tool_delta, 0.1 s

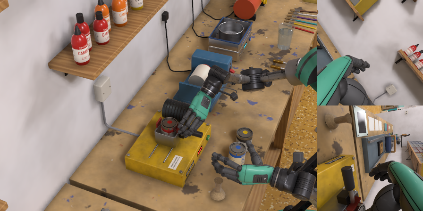R 58 1189 1289, -67 75 3, -6 -1 -100, 83, tips 15 -2 125, 21 96 125, 4 96 125, -13 101 122, -28 99 105. L 180 1006 976, -45 0 89, 89 2 45, 96, tips 15 12 123, 21 -106 124, 4 -106 125, -13 -107 122, -28 -104 102. Camera 1373, -2 65 76, 100 4 0

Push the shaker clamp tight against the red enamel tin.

R533528473500496500501i500500500m500500501r500500500l500499500 L500500500
